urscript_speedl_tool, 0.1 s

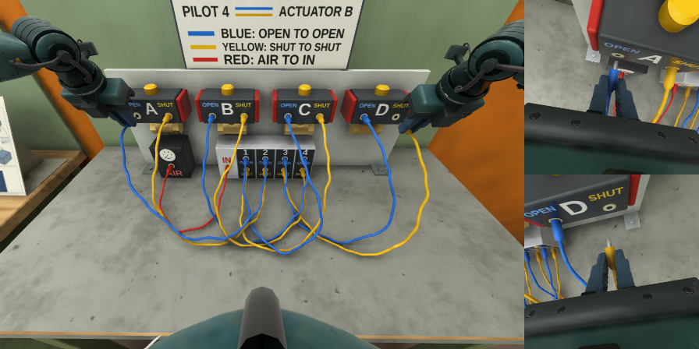R 342 252 443, 0 86 51, 100 0 0, 12. L -333 254 480, -1 87 49, 100 1 0, 13. Base. Head 0 42. Camera 492, 0 67 74, 100 0 0

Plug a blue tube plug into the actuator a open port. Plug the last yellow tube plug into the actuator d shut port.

speedl(in_tool([0.036, 0.005, 0.027, 0.00, 0.00, 0.00]), a=5) # right
rq_move(255) # right
speedl(in_tool([0.027, -0.001, 0.016, 0.00, 0.00, 0.00]), a=5) # left
rq_move(255) # left
set_base([0.000, 0.000, 0.00])
set_head([0.00, 0.00])
